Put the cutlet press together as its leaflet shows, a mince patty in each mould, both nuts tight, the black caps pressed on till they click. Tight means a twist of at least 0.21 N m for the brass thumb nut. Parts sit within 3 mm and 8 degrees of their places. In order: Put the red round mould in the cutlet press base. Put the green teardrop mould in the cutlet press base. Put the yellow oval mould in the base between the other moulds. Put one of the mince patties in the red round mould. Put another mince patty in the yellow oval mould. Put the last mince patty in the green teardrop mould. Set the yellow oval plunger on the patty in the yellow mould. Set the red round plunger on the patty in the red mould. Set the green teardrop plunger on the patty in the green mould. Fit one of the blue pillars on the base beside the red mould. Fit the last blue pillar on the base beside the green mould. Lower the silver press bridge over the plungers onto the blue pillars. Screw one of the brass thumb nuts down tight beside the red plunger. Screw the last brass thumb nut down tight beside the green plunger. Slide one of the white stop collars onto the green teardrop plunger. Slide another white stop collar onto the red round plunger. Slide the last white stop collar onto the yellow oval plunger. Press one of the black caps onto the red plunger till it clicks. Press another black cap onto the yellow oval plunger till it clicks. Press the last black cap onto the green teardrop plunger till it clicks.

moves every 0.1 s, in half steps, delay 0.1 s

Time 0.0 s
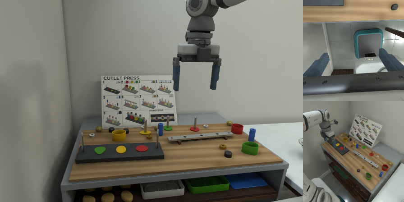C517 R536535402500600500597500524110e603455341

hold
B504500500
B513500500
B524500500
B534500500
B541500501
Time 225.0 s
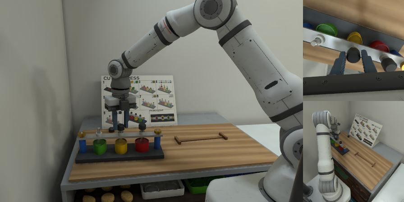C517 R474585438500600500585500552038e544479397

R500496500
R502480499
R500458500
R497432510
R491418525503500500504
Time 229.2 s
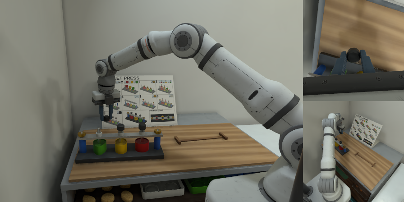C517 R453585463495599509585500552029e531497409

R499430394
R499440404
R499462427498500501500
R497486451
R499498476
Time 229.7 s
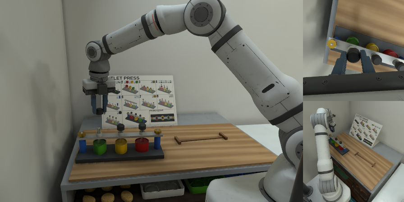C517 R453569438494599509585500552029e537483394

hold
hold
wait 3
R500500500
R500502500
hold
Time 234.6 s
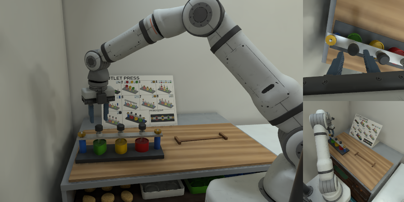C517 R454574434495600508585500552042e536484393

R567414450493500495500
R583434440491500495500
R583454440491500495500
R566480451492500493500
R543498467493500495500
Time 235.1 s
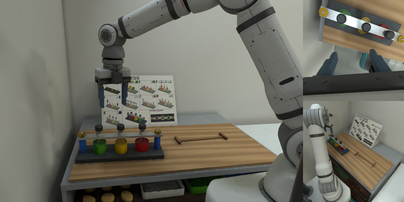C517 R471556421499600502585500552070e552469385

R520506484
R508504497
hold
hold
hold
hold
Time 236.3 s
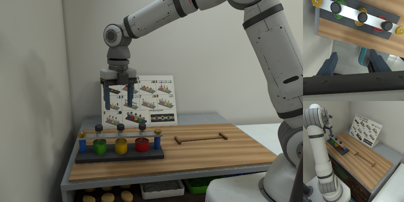C517 R475557419500600500585500552070e556467383

hold
hold
hold
hold
hold
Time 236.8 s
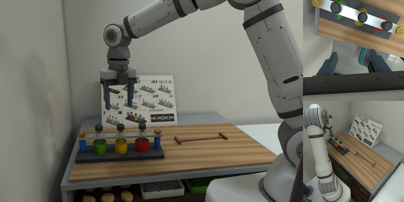C517 R475557419500600500585500552070e556467383

done
